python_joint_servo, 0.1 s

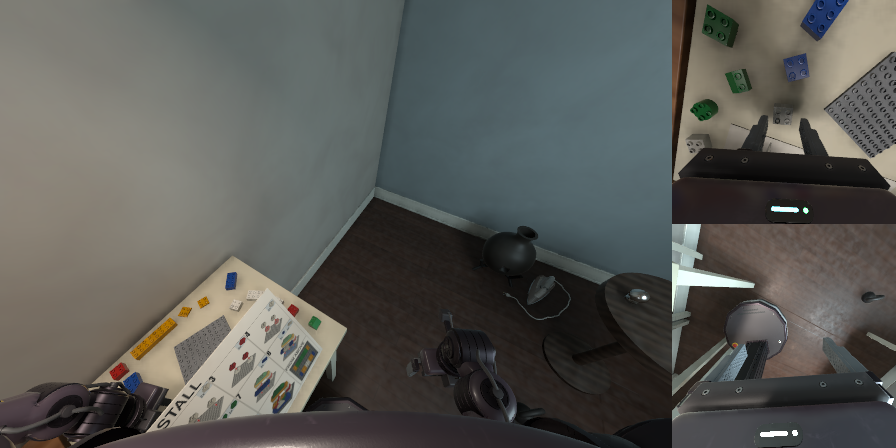R joints -41 -7 8 129 -5 -88 -6, 242 -250 116, 0 0 -100, 0 -100 0, 110. L joints 59 95 -127 112 -23 -18 -8, 165 430 55, 1 0 -100, 98 -22 1, 45. Torso joints 947. Base. Camera 131 1 806, 67 -1 -75, -2 -100 0
right.servo_j([-0.723, -0.121, 0.142, 2.259, -0.088, -1.528, -0.098])
right.gripper.move(0.110)
left.servo_j([1.032, 1.650, -2.220, 1.962, -0.398, -0.321, -0.141])
left.gripper.move(0.045)
torso.move(0.947)
base.move(0.000, 0.000, 0.000)

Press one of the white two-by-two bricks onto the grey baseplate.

right.servo_j([-0.722, -0.120, 0.141, 2.259, -0.088, -1.529, -0.097])
left.servo_j([1.026, 1.638, -2.225, 1.950, -0.390, -0.314, -0.132])
